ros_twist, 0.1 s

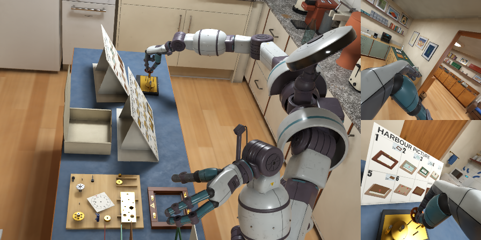R 669 -811 133, 14 -3 -99, 92 -37 14, 0, tips 22 43 153, 25 70 155, 9 56 78. L 470 636 609, 90 3 -44, -2 -99 -11, 119, tips 21 14 152, 30 -130 154, 6 -130 154. Base. Camera 519 1418 1396, -3 -81 -58, -99 -7 15

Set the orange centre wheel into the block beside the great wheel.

right_twist: {linear: {x: -0.002, y: -0.005, z: -0.008}, angular: {x: 0.00, y: 0.00, z: 0.00}}
right_gripper: {position: 0.000}
right_thumb: {thumb_x: 0.000, thumb_y: 0.000, thumb_z: 0.000}
right_index: {index_x: 0.000, index_y: 0.000, index_z: 0.000}
right_middle: {middle_x: 0.000, middle_y: 0.000, middle_z: 0.000}
left_twist: {linear: {x: 0.000, y: 0.000, z: 0.000}, angular: {x: 0.00, y: 0.00, z: 0.00}}
left_gripper: {position: 0.119}
left_thumb: {thumb_x: 0.000, thumb_y: 0.000, thumb_z: 0.000}
left_index: {index_x: 0.000, index_y: 0.000, index_z: 0.000}
left_middle: {middle_x: 0.000, middle_y: 0.000, middle_z: 0.000}
cmd_vel: {linear: {x: 0.000, y: 0.000}, angular: {z: 0.00}}
